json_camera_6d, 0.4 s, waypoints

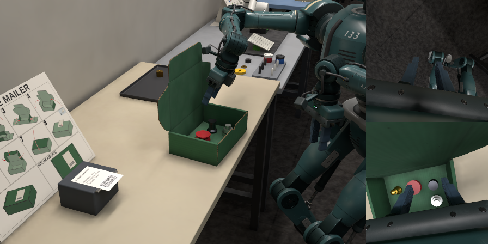R 89 -81 1498, -34 76 56, 45 -39 81, 59. L 363 54 1213, -1 89 46, -27 -44 86, 34. Base. Camera 752, -1 -89 -46
{"right": {"position": [0.089, -0.081, 1.498], "rotation": [-0.826, -0.525, 0.205, 0.447, -0.389, 0.806], "gripper": 0.059}, "left": {"position": [0.363, 0.054, 1.213], "rotation": [-0.962, 0.119, -0.245, -0.272, -0.440, 0.856], "gripper": 0.034}, "base": [0.000, 0.000, 0.000]}

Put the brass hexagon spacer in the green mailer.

{"right": {"position": [0.150, -0.144, 1.619], "rotation": [-0.834, -0.516, 0.194, 0.435, -0.400, 0.807], "gripper": 0.056}, "left": {"position": [0.363, 0.053, 1.213], "rotation": [-0.962, 0.118, -0.245, -0.272, -0.439, 0.856], "gripper": 0.034}, "base": [0.000, 0.000, 0.000]}
